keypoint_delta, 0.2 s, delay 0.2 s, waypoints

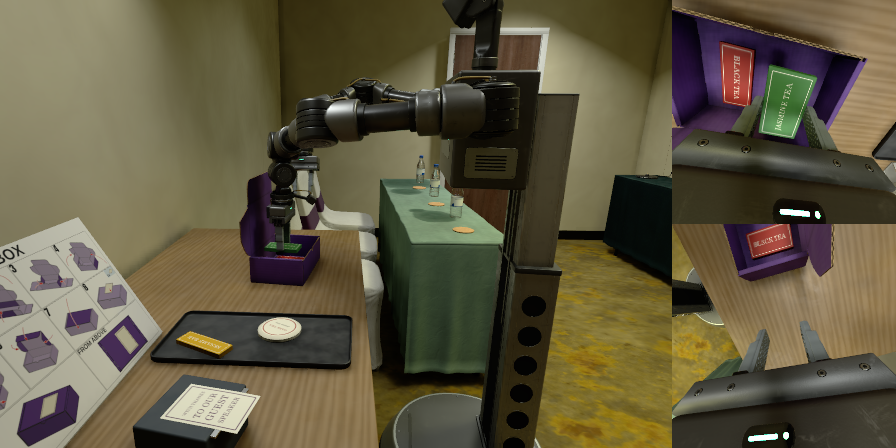R -118 272 1461, -2 97 -26, -99 2 17, 44. L -155 379 1184, 0 100 0, -17 0 -98, 56. Base. Camera 1299, 0 26 97, 100 -1 0

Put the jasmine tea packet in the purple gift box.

R498500499502499500502500500 L499572498501500507499500493 B500500500
